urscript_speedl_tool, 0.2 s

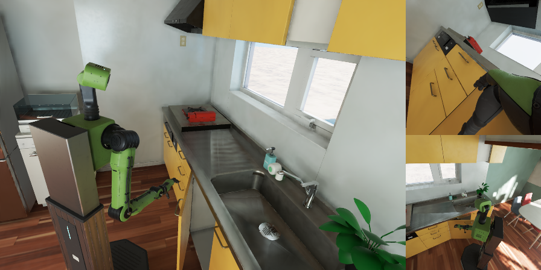R -143 1007 1191, 31 85 42, 27 -51 82, 96, tips 15 -12 123, 21 106 124, 4 106 125, -12 107 122. Camera 1733, 3 43 90, 100 -8 0

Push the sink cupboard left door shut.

speedl(in_tool([-0.007, -0.237, 0.167, 0.07, -0.13, -0.16]), a=5)
rq_move(0)
set_thumb([0.000, 0.000, 0.000])
set_index([0.000, 0.000, 0.000])
set_middle([0.000, 0.000, 0.000])
set_ring([0.000, 0.000, 0.000])
